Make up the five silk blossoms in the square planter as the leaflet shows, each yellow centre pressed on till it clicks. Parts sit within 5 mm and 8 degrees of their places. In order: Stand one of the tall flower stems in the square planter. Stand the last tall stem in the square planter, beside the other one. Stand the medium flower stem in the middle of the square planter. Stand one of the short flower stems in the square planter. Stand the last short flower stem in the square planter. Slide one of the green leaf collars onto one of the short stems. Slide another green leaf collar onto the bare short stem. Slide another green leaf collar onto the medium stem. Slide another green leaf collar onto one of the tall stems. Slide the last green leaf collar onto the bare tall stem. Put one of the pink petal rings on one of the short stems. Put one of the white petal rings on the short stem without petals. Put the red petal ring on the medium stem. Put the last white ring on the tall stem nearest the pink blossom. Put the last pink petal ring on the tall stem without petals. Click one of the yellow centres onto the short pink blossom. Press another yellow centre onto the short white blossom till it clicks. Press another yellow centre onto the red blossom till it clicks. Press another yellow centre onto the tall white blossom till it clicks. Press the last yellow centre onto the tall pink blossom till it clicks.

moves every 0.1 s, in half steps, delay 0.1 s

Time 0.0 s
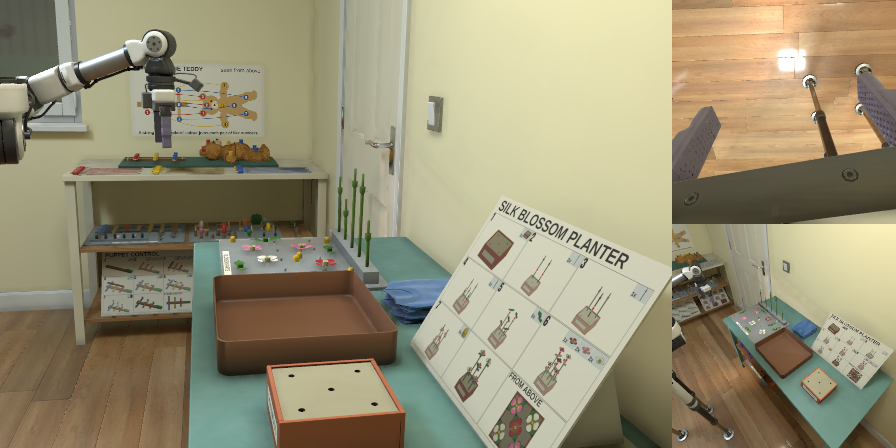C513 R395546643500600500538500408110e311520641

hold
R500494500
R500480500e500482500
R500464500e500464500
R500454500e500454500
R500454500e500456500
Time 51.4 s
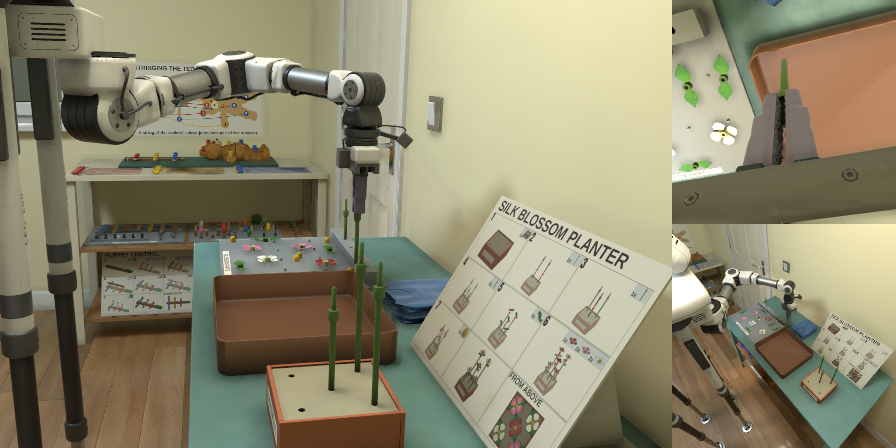C513 R511567558499600499519500402005e445502618

R476494393500500500500
R476494393
R477494395
R477496395
R477496395
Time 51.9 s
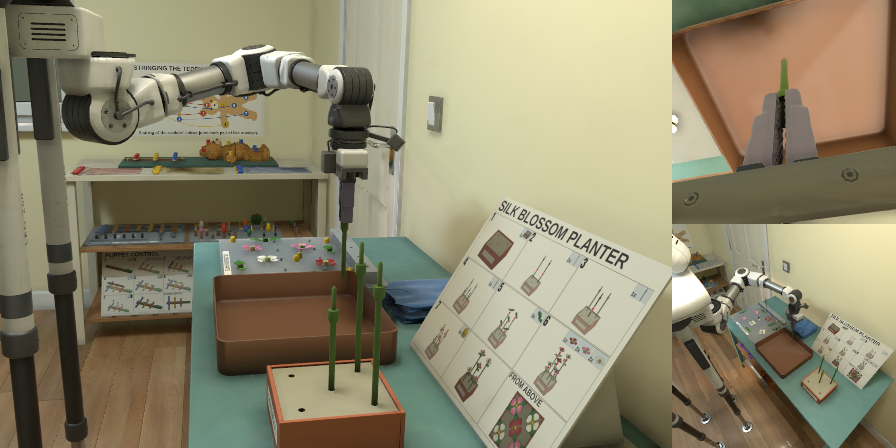C513 R504565529499600500519500402005e458499606

R477498395
R479500394
R479500394500500500500
R481500395
R483502394
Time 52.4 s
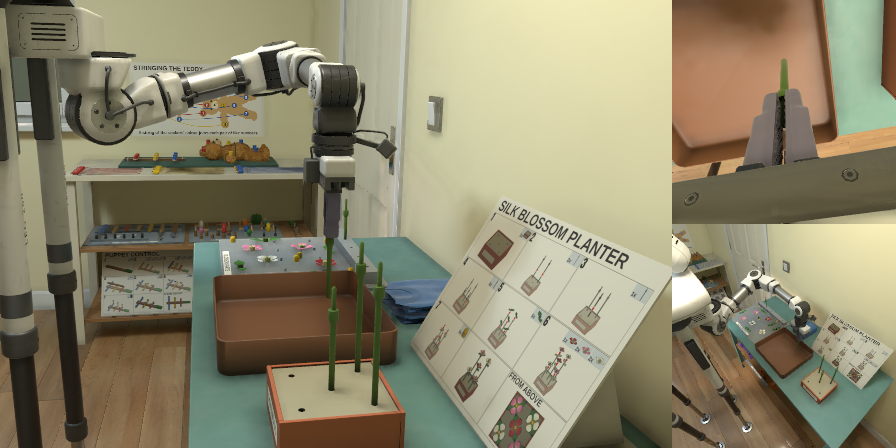C513 R498564500499600500519501402005e472498586

R483504394
R483504394
R485506393
R487508392
R489510393
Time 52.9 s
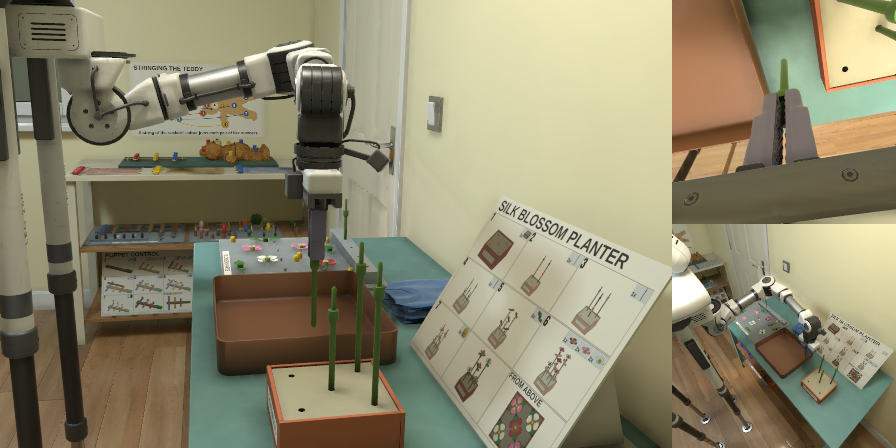C513 R493565471498600501519501402005e480499560

R494512393
R497514395
R503514402
R506516411
R507514435499500498500
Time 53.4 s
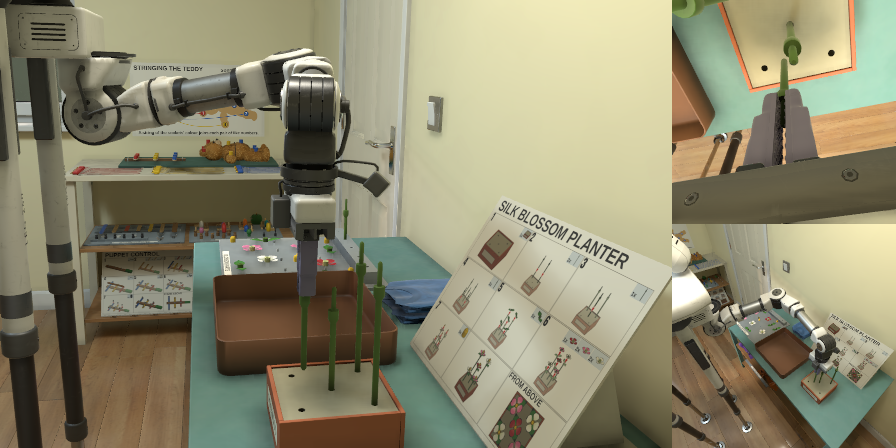C513 R492569443498600501519501402005e481503531

R507510458
R507504478
hold
R502500499
hold
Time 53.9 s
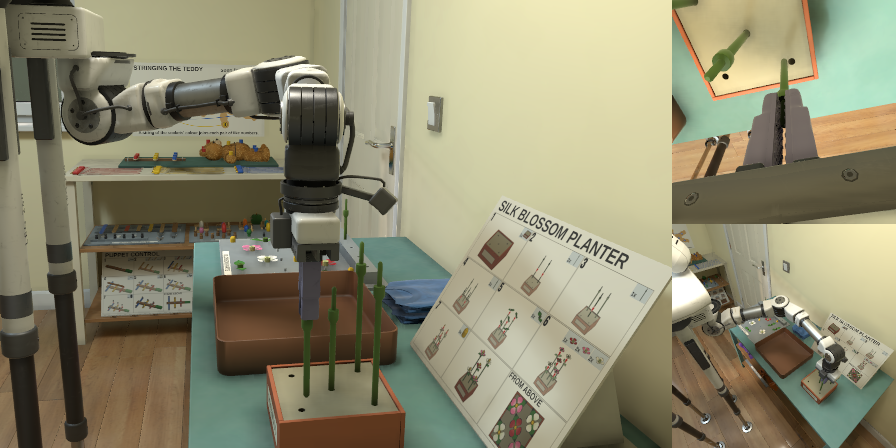C513 R493571432499600501520501402005e479506521

hold
R497506495
R494510489501500502500
R495512487
R497510490499500503500
R498508496498500501500
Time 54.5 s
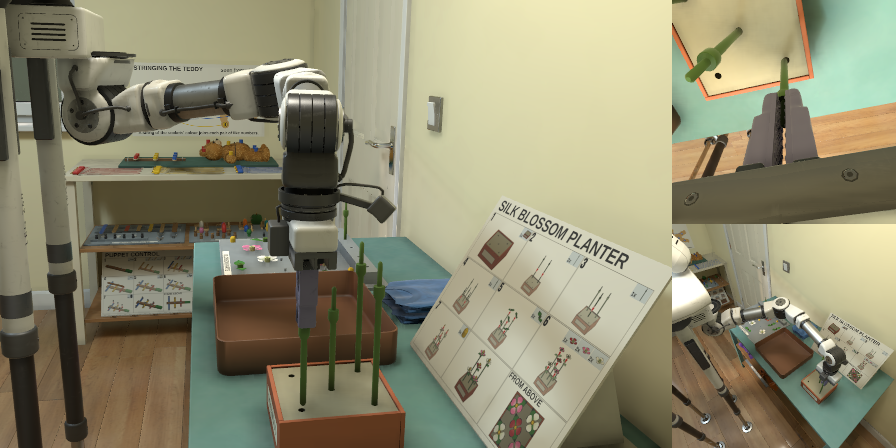C513 R492573430498600501519502402005e478507518

R500506500
R500512500
R500518500
hold
hold
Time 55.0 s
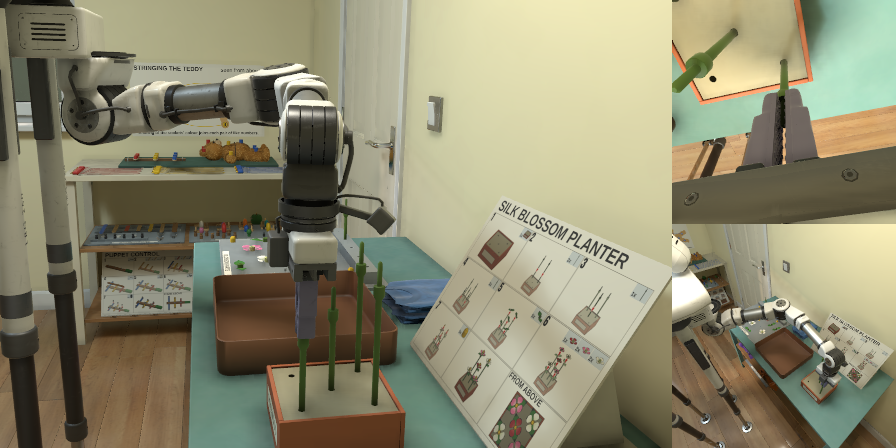C513 R492576430498600501519501402005e478509518

hold
R500500500
R500502500
R500508500
R500514500
R500522500
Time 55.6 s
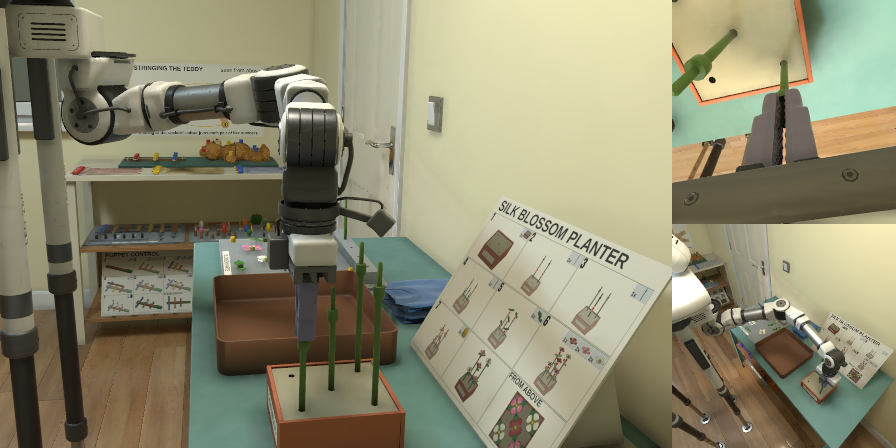C513 R492577430498600500519501402005e478510518

R500526500
R500528500
R500524500500500500515
R500516500
R500508500
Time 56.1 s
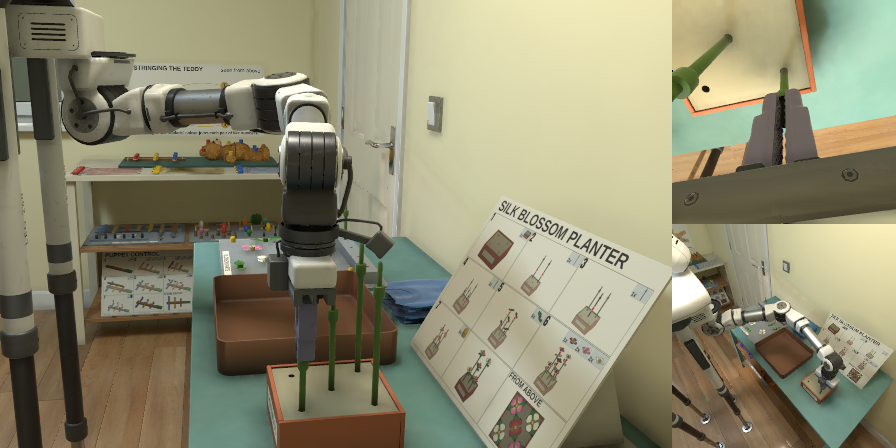C513 R492584430498600500519501402005e479513518

hold
hold
hold
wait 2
R500480500
R500462500
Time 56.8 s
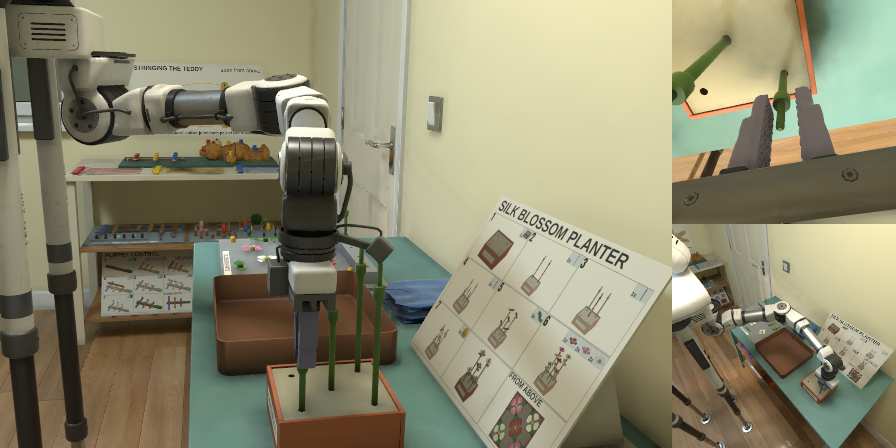C513 R492584430498600501519501402020e479513518

R499454507
R499458519500498500500
R499466546500496500500e509468547
R498474573500494500500
R495480595501494502500
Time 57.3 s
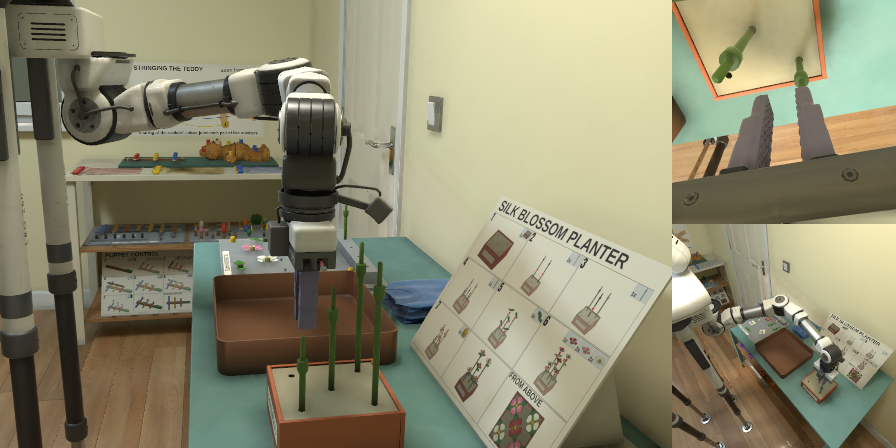C513 R492574437498600500521501402020e480507523

R495484604501494502500
R496488610502492499500
R496490613502492499500
R496492613501492502500
R497492612501492502500
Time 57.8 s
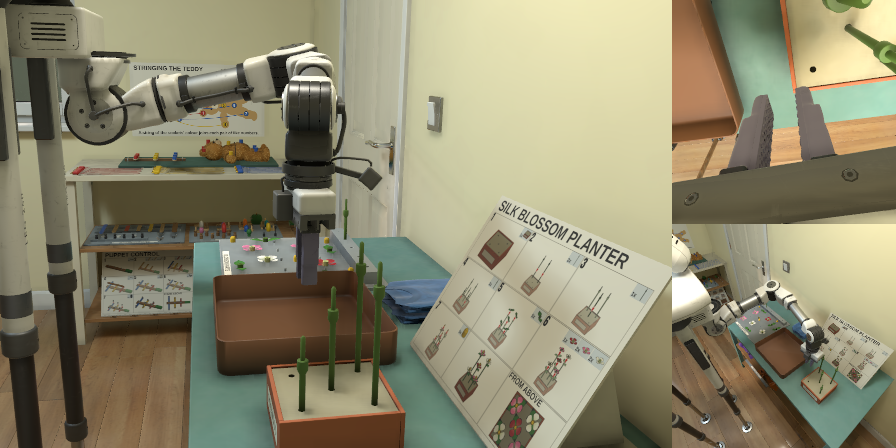C513 R491570465499600500528500404020e481500551

R497494612501492502500
R497494612501492502500
R499496611503492501500
R499498611502494499500
R499498611500494500500
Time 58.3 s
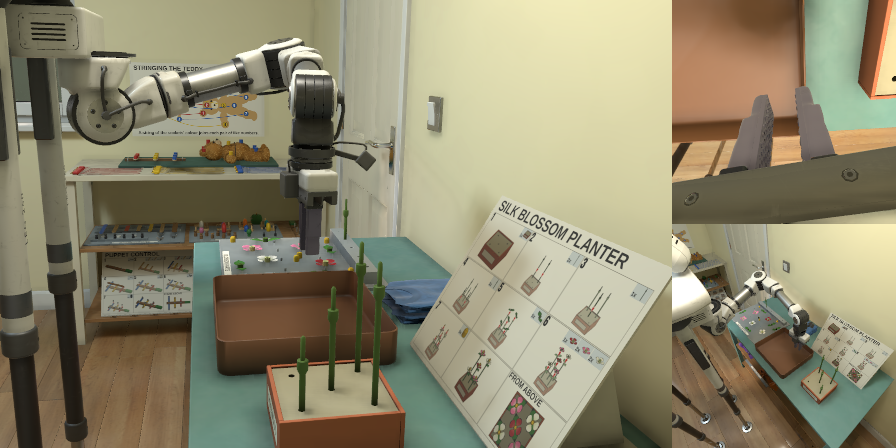C513 R490568495499600500535501406020e474497580

R499498611501492502500
R499498611501492502500
R499498611500492500500
R501498610502492499500
R501500610503492501500
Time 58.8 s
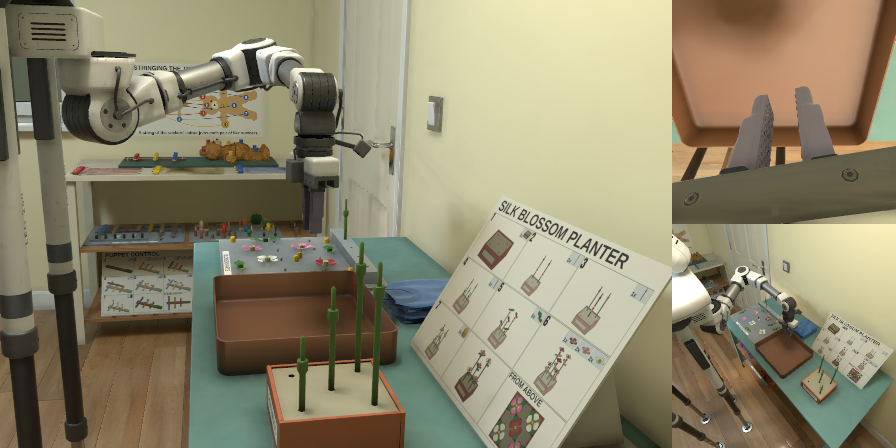C513 R490567526499600500541500409020e457496606

R502500612501494502500
R502502612500494500500
R504502611502492499500
R503502609502492499500
R505502610500492500500
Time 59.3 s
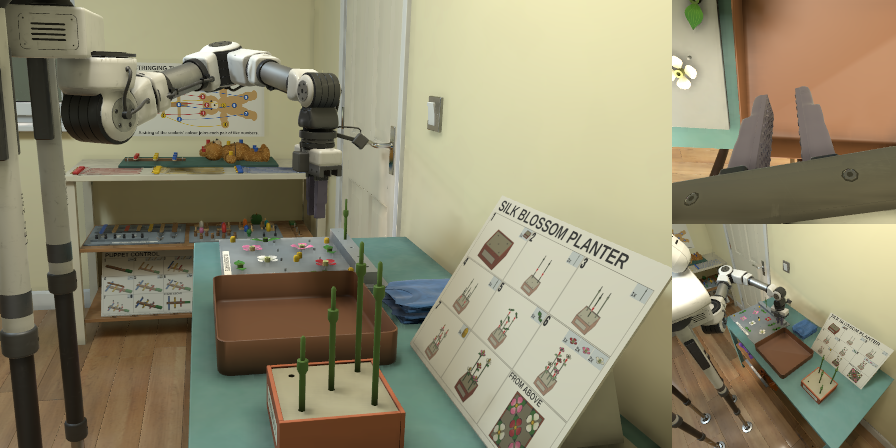C513 R491567556499600500547500412020e436498623

R505502610500492500500
R506504612502492499500
R506504612502492499500
R507504609501494502500
R510504610501494502500
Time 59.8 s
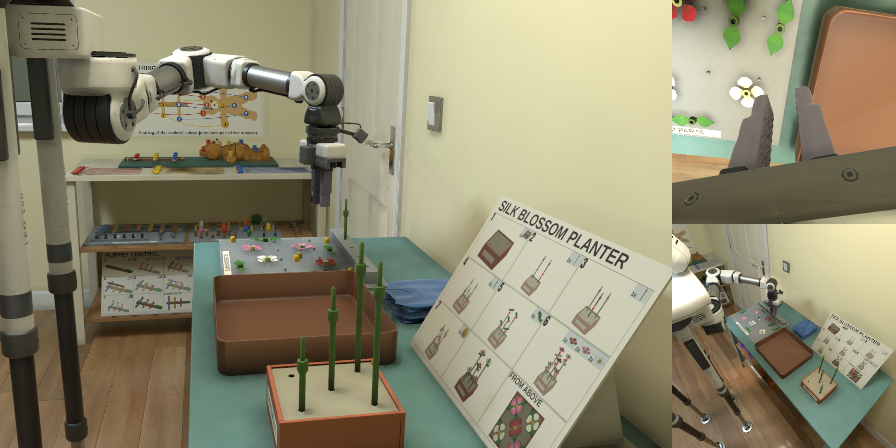C513 R493568586499600500554500416020e417500631

R510506610502492499500
R510508610502492499500
R512508609502492499500
R516508609502492499500
R518510608502492499500
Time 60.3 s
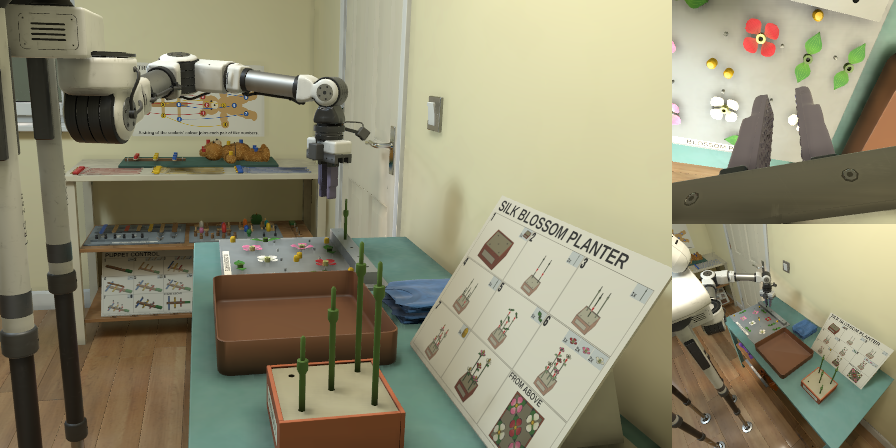C513 R496570615499600500559500419020e409504634

R521512609500492500500
R522512608500494500500
R527514603502494499500
R530516597502492499500
R531516585502494499500
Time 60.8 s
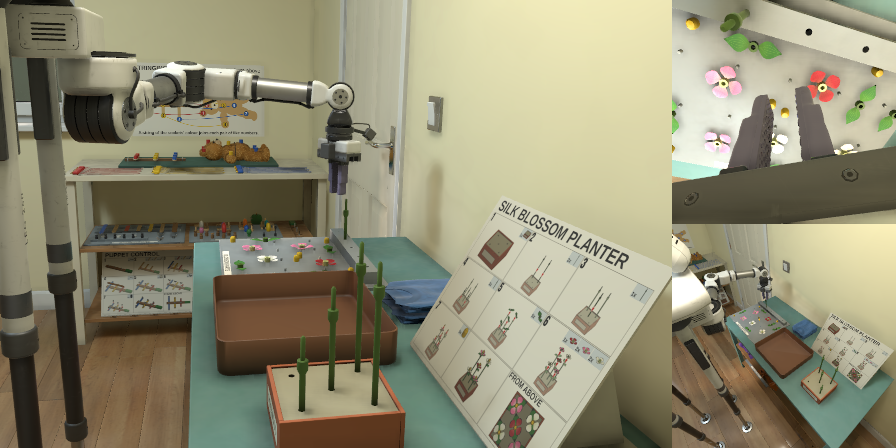C513 R502574644499600499564500424020e412508634

R526514563
R520510539
R512504519
R505502506
hold
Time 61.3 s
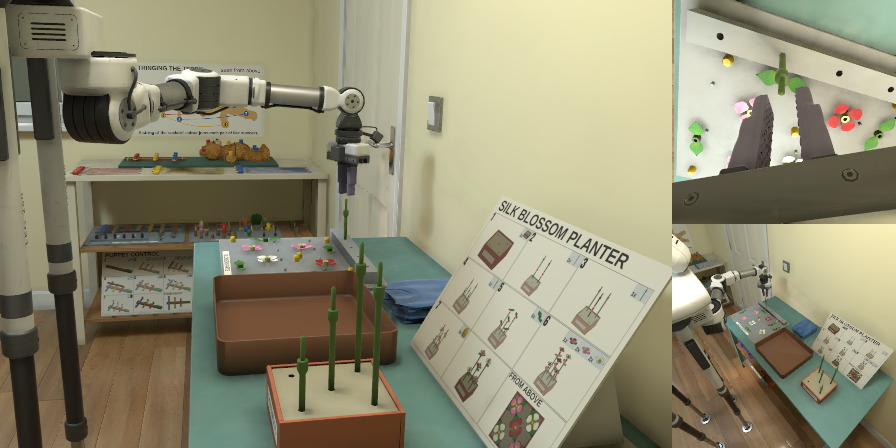C513 R507577657499600500566500425020e421512632

hold
hold
hold
R501508502
R501516502498498501500
R503526501
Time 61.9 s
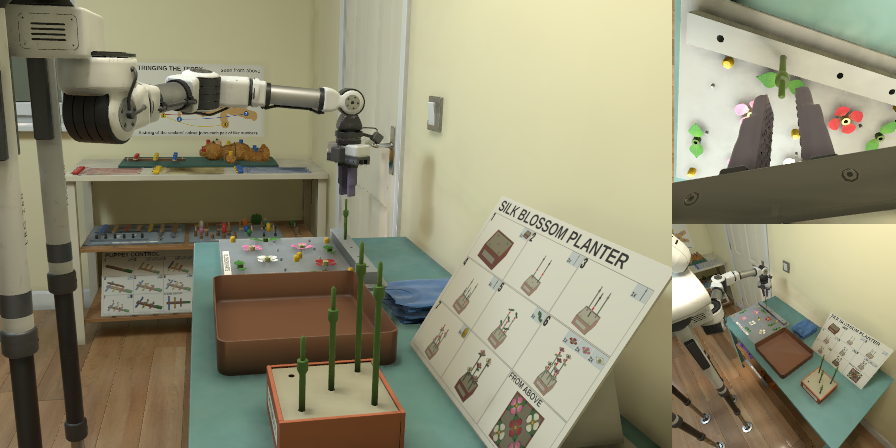C513 R507578657499600500566500425020e421513632

R503532501
R501532502
R501528502
R500520500497500499500
R499514498497500499480
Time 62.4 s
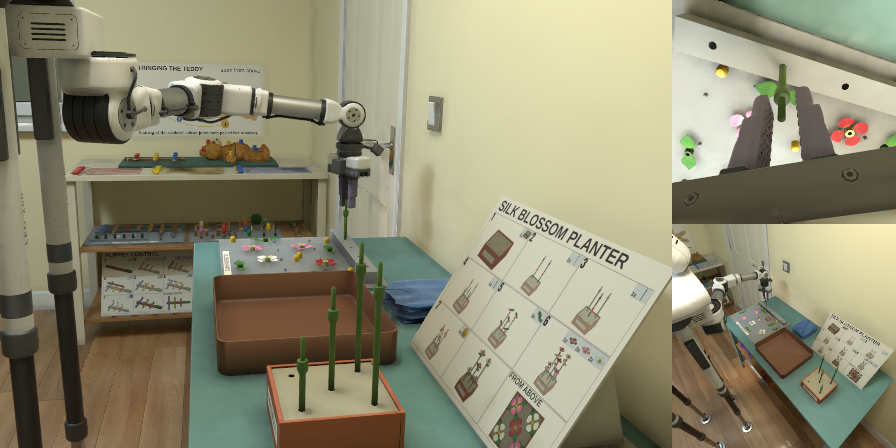C513 R508586657499600499566500425020e422517632

R500506500500500500500
R500502500
hold
hold
R502500499
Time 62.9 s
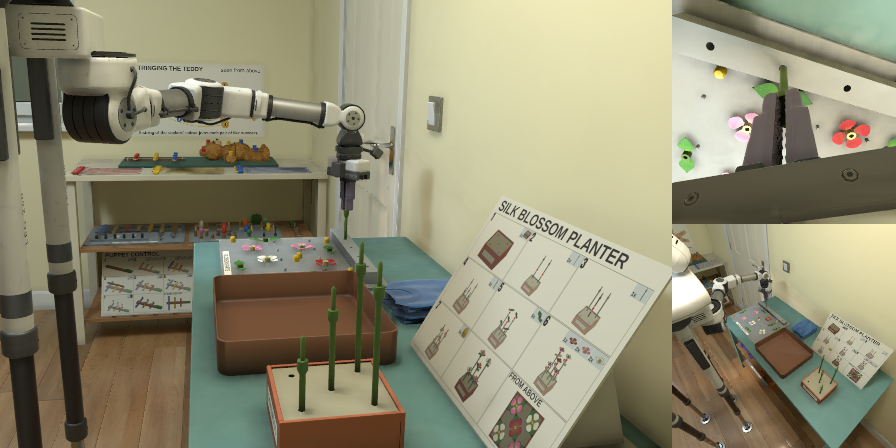C513 R507587657499600499567500425005e422518632

hold
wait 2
R502494499
R502486499
R502472499
R502464499
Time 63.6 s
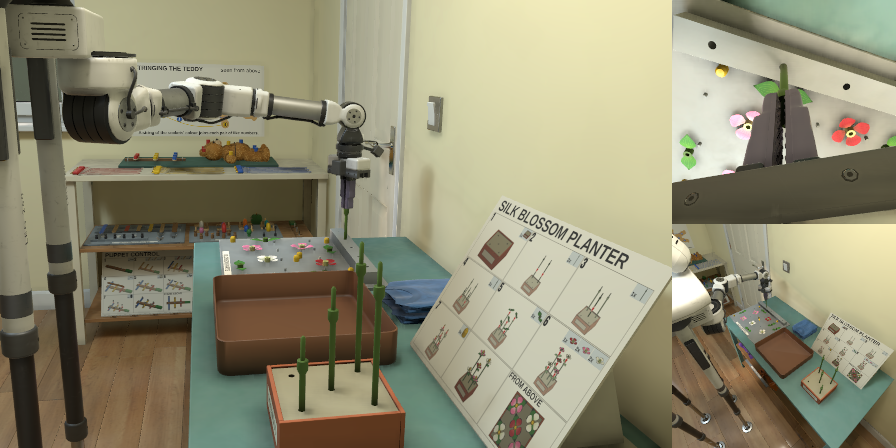C513 R507585657498600499566500425005e422517632

R502458499
R502460499
R500468500
R498480501
R499490503
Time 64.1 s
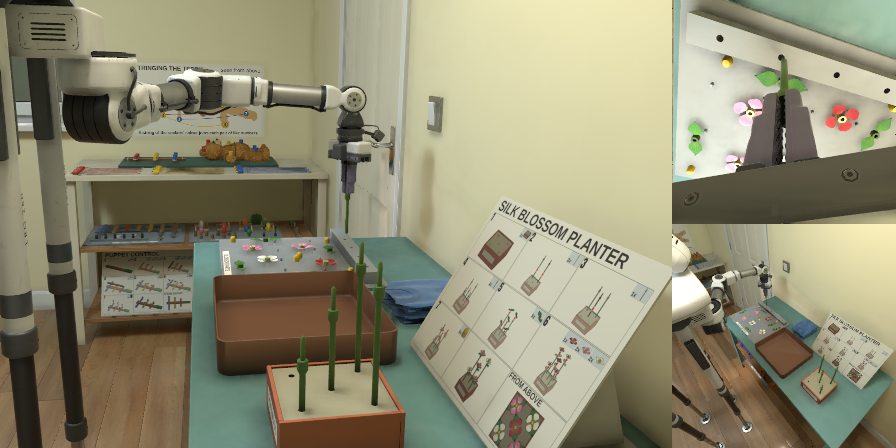C513 R508575657499600498566499425005e422512632

hold
hold
R500500500
R500498496
R499494480500502500500
R495490460500504500500
